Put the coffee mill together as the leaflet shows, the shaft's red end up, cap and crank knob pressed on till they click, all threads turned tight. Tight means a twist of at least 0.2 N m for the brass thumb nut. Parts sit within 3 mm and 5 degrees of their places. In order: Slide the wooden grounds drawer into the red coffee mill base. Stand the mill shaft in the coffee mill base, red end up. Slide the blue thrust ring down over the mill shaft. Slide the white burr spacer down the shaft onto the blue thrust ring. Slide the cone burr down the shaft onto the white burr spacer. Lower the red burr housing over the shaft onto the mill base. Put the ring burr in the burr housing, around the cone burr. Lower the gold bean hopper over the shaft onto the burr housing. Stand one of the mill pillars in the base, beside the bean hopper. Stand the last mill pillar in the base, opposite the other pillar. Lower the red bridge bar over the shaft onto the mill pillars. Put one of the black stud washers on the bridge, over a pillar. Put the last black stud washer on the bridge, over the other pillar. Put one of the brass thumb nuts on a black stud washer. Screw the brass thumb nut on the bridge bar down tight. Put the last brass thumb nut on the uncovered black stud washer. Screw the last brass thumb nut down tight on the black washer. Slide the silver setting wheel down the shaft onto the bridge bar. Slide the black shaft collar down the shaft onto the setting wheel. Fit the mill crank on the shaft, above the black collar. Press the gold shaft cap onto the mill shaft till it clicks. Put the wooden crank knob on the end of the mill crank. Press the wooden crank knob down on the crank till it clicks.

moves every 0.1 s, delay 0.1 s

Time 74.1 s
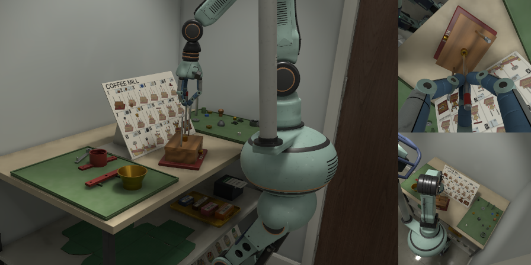C519 R493586592497600501402497519003t500492646i510505646m493504646e559466590

hold
R500502500499501500500
R500505500498501500500
R500506500
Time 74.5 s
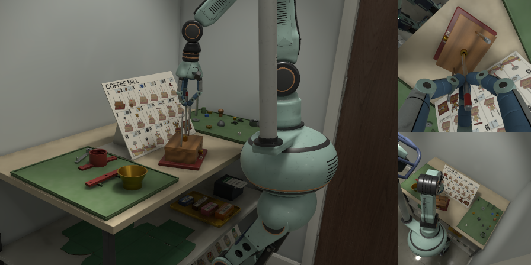C519 R493587592497600499402497520003t500492645i510505646m493504646e559466590

R500505500
R500504500
R500504500
hold
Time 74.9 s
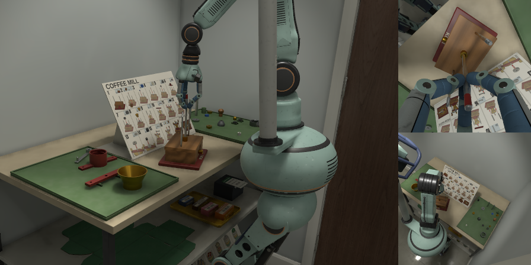C519 R493589592497600499402497520003t500492646i510505646m493504646e557466591

hold
hold
R501504500
R500508500
R500508501
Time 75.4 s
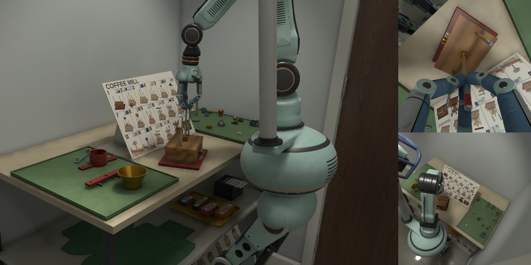C519 R493590592497600499402497519003t500492646i510505646m493504646e555466591

R500506500
R500504500
hold
R500500500500500501500
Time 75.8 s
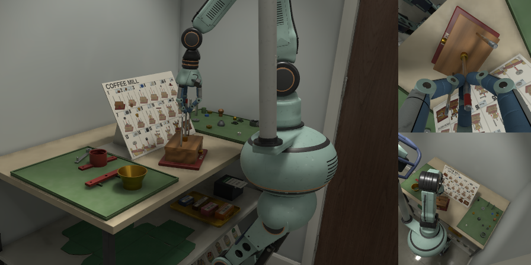C519 R493593592497600499402497519003t500492645i510505646m493504646e554467591

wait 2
Rt501506497i490495494m508497496
Rt500502499i496498498m503499499
Rt500499500i501500500m499501500
Rt500497500i503501500m497502500
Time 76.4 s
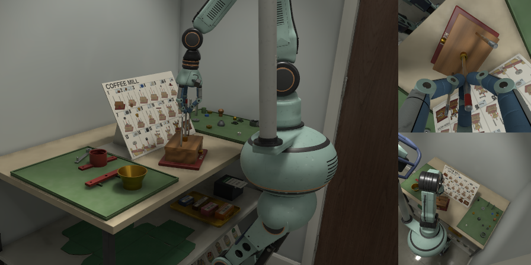C519 R493593592496600499402496519005t500491646i511506646m492505647e554467591

Rt500495500i504502500m496502500
Rt500484500i512508500m486508500
Rt500486500i509506500m488507500
Rt500491500
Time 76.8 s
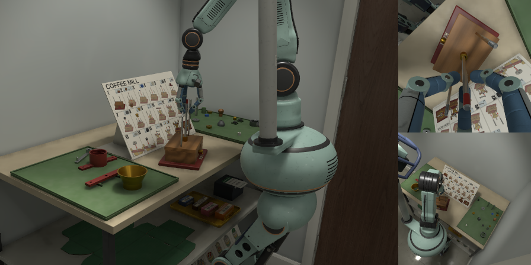C519 R493593592496600499402496519028t500478646i520511646m482510646e554467591

hold
hold
R500498500
R500491500
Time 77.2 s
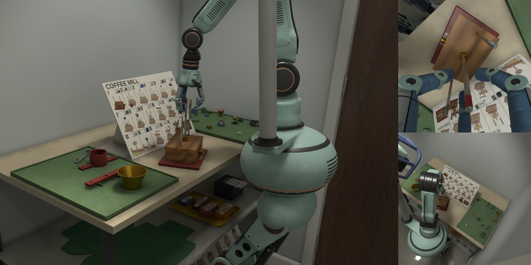C519 R493592592496600499402496519034t500475646i522513646m478513646e554467591

R500482500
R500473500
R500469500
R500474500
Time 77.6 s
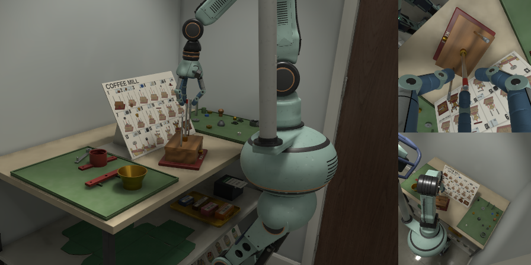C519 R493582592496600499402496519034t500475646i522513646m478513646e563465590

R500483500
R500491500
hold
hold
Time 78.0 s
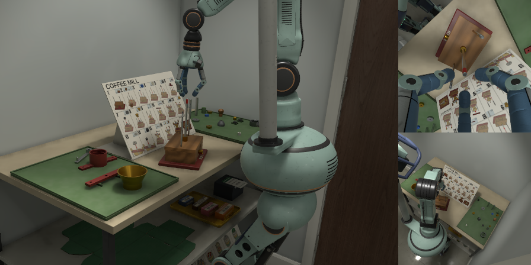C519 R493577592496600499402496519034t500475646i522513646m478513646e567465590

hold
Rt500497501i502501501m498501501
Rt500483505i514508504m486508504
Rt500467506i532518505m468518505
Rt500453500i540523500m458524500
Rt500461496i536521496m464521496
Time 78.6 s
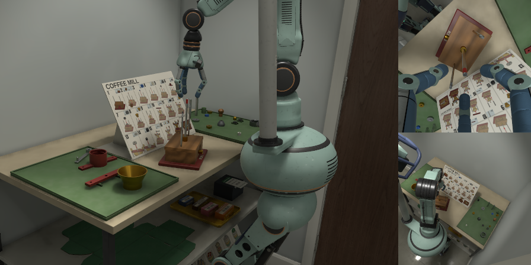C519 R493577592496600499402496519083t500451652i543524652m457525652e567465590

Rt500476495
Rt500490497i510506497
hold
hold
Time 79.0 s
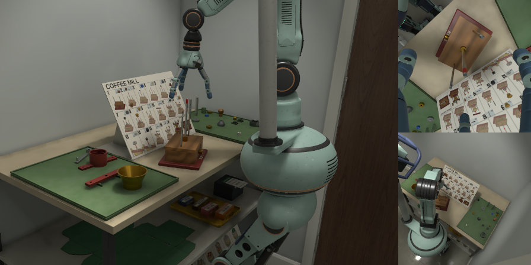C519 R493577592496600499402496519142t500419647i571541647m429541647e566465590

hold
R503495506t500513500i490494500m510494500
R508490514500499500500
R514489527t500511499i491495499m508495499
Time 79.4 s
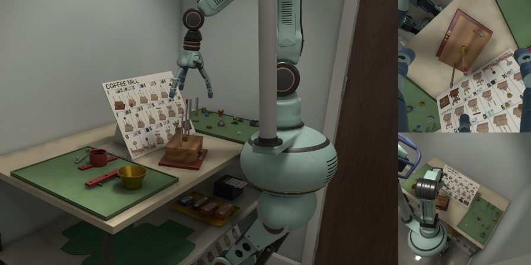C519 R494575594496600499402496519134t500425647i565537648m435538648e569465589

R519490538500498499500t500506500i492495499m508496499
R520492545500496499500t500505500i491495499m509495499
R519494549500495499500t500505500i490494500m510495500
R518495551501494500500t500506500i490494500m510494500
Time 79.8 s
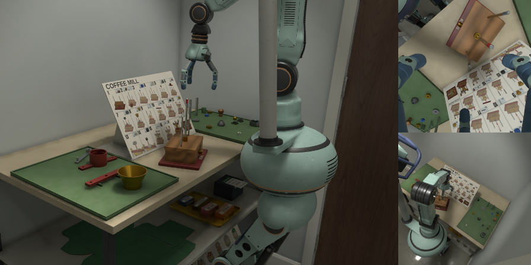C519 R502571610496600497401497515111t500435647i554531646m446531647e573465585

R517496552502493499500t500507500i489494500m510494500
R516497553502493499500t500508500i490494500m510494500
R514498553501493499500t500508500i489494497m510494498
R513498552501493499500t500508500i490494493m510494494
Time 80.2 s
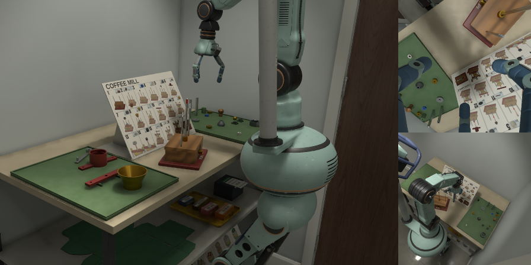C519 R509570633496600497400497504086t500444647i542524646m458525647e567465586

R512499553502493499500t500508500i489494488m510494490
R511501554502493499500t500508500i490494489m511493488
R510502554501492499500t500512493i490495493m510494492
R509502553501492499500t500512490i497498497m508495496
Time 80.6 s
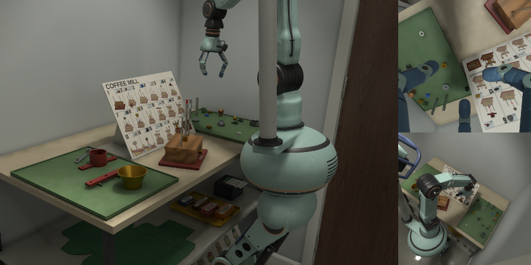C519 R515569656497600498400497493058t500454647i528516634m472516635e558467597

R508503554502493499500t500512488i496498499m502499499
R506505554502493499500t500511492i497498500m503498500
R505507555501493500500t500509496m502499500
R503509554501493500500t500504500i499500500m502499499
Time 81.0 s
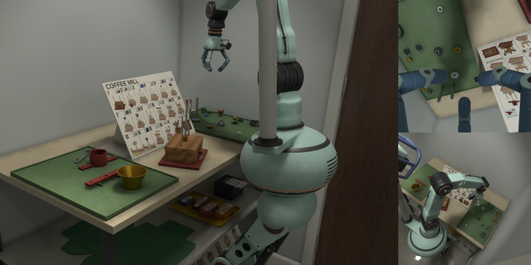C519 R518570680498600498402498482039t500470634i523513633m477513633e552472613

R502512553502493500500t500497502i495497498m506497497
R501515552502493500500t500495501i499500500m501500500
R501518552501493499500t500504498i499499500m501500500
R499523550501493499500t500505498i502501501m498501501
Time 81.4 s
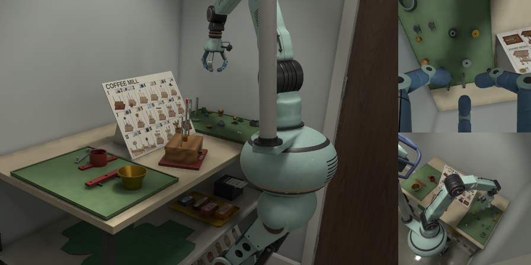C519 R519575703499600498404498472036t500469635i520512632m480512632e547482632

R497528546502493500500
R496534542502493500500
R496539537502493500500
R496544531502493500500
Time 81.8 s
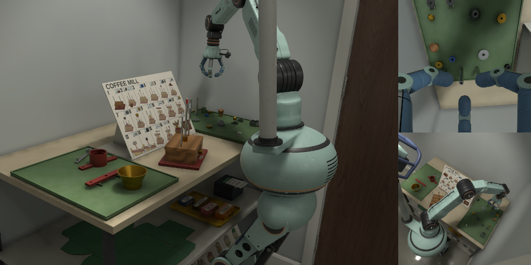C519 R518588722500600499408499462034t500474633i521512633m479512632e544497648

R496549524501493500500
R496551517501494500500
R497550512501496500500
R498544507502497500500
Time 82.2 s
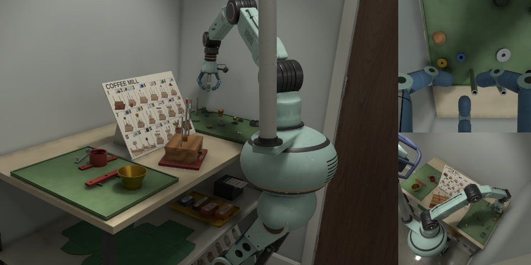C519 R517609732500600499412500453034t500474633i522513633m479512632e541512659

R499536504
R499528501
R499522500
R499512500
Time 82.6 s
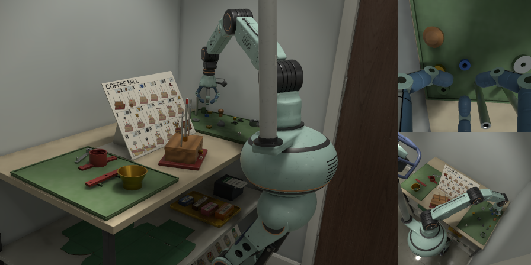C519 R516624734500600500413500451034t500474633i522513633m479512632e540519662

R500504500
hold
hold
R501507500
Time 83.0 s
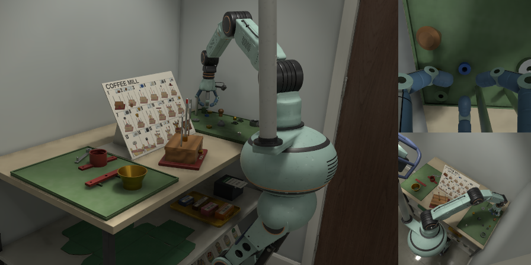C519 R516626734500600501413500452034t500474633i522513633m479512632e539520662

R501514500
R501519499499500501500
R501521499
R501518500
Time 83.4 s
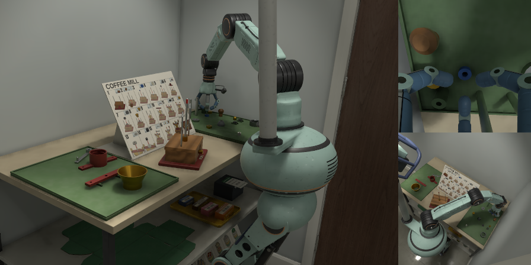C519 R517632733499600500413499452034t500474633i522513633m479512632e539524664

R500512500
R500506500
hold
hold
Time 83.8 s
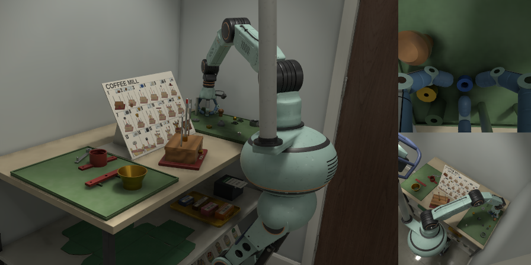C519 R517637734499600500413499452034t500474633i522513633m479512632e539526665

hold
Rt500505500i496497500m504498500
hold
Rt500505500i495497500m504498500
Rt500504500i495498500m504498500
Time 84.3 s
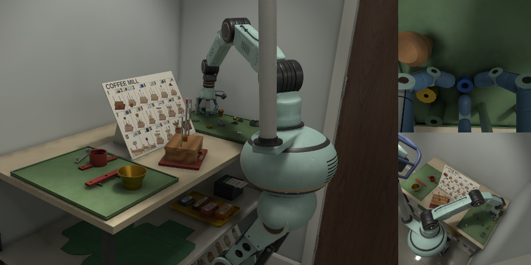C519 R517637734499600500413499452027t500479633i518510633m482511632e539526665

Rt500503500i495498500m504498500
Rt500504500i495497500m504497500
Rt500504500i495497500m504497500
Rt500502500i500499500m500499500
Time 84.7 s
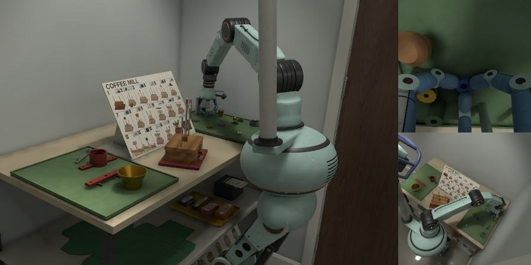C519 R517637734499600500413499452017t500483633i513508633m486508633e539526665

Rt500501498i497498497m503498498
Rt500502497i495497495m505497496
Ri495497496
hold
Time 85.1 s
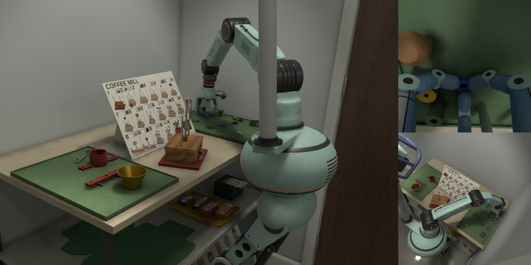C519 R517637733499600500413499452016t500483632i513507632m486508632e539526665

Rt500503498
Rt500504498i495498497m506497497
Rt500503498i495498498m505498497
R501495501
R503486502
R507475503
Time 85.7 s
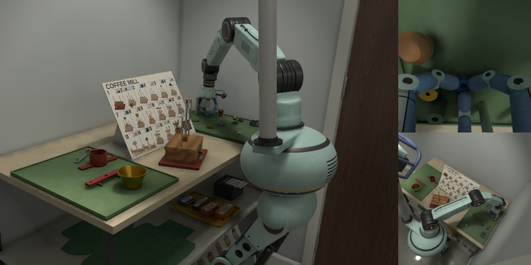C519 R517634734499600500413499451016t500483632i513507633m486508632e540524665

R513465505500499500500
R517458503
R520454496500498500500
R519454487500497499500
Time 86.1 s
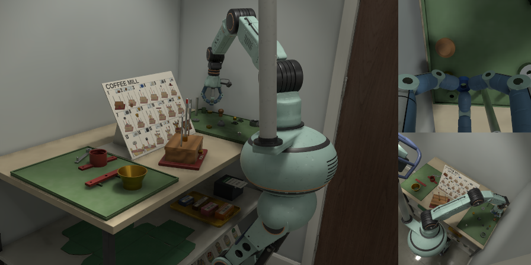C519 R525617734499600501413499450016t500483632i512507633m486508632e545512661

R516457478499497499500
R512461469499497500500t500504498i494497496m506496496
R507466461499497500500
R502470456499496500500i493496495m507496495
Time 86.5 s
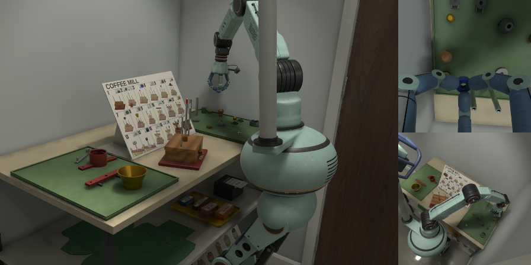C519 R530599721499600501416499446016t500483632i512507633m486508632e548494648

R498475453499496499500
R496478452499497499500
R493480451499497500500
R491482451499496500500
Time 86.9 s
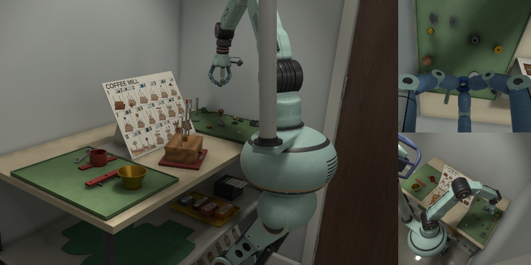C519 R529589700499600501419500442016t500483632i512507633m486508632e550480630

R489484450499496500500
R488485450499497500500
R487486450499497500500
R486486449499496500500
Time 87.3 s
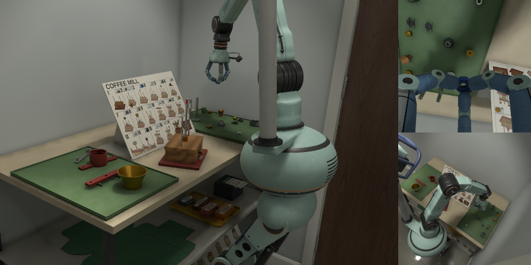C519 R524582678499600501422500437016t500483632i512507633m486508632e553471612

R485487449499496500500
R484488450498497500500
R484489451498497500500
R483490450499496500500
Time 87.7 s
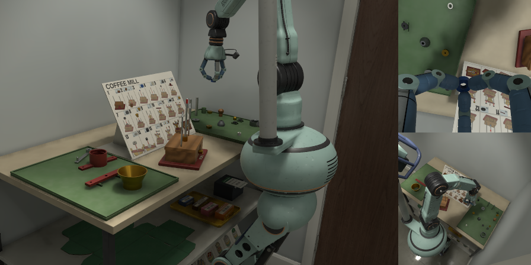C519 R517577656499600500425500433016t500483632i512507633m486508632e558467597

R482490450499496500500
R482490449499496500500
R482492450499497500500
R481493449499497501500
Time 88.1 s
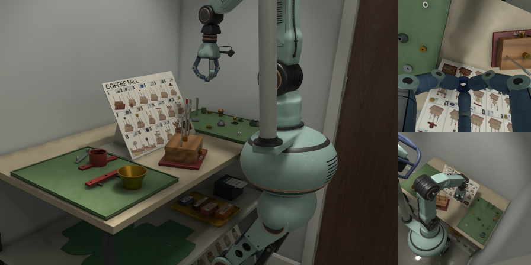C519 R510573634500600501429501429016t500483632i512507633m486508632e566465587

R480493450498496501500
R480494449498496500500
R480495450499497500500
R480497450499498501500
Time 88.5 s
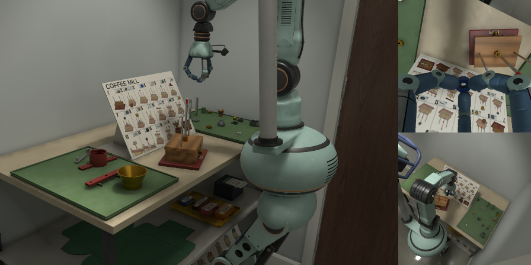C519 R501570612500600501433500426016t500483632i512507633m486508632e572465587

R480500451499498501500
R482505457
R485510465498499500500
R490513477
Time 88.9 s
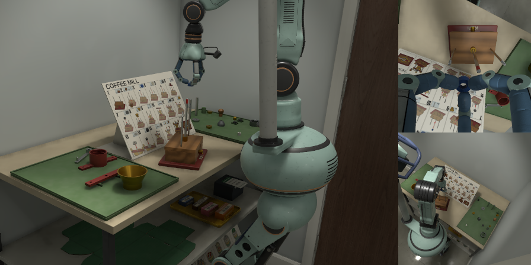C519 R494572594499600501434500425016t500483632i512507633m486508632e568465590

R495514489
R498511496t500503498i494497496m506496496
Rt500503499i496497497m505497497
hold
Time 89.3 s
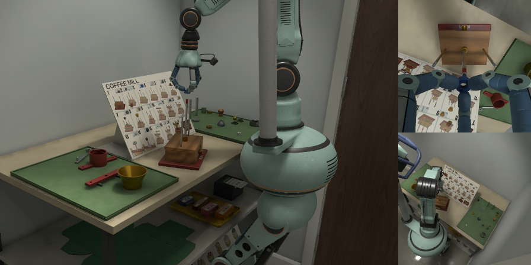C519 R493576591499600500435499424016t500483632i512507633m486508632e564465590

hold
R500507499499500500500t500503498
R500513499498500499500
R499514500
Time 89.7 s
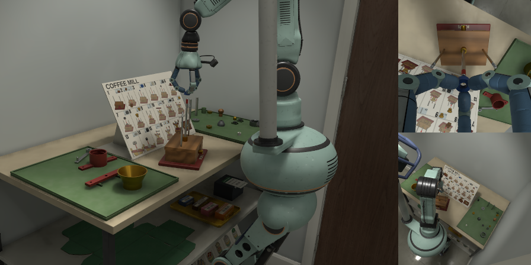C519 R493579591500600498435498424016t500483633i512507633m486508632e562465590

R499513500
R500517500
R500523500
R500527500
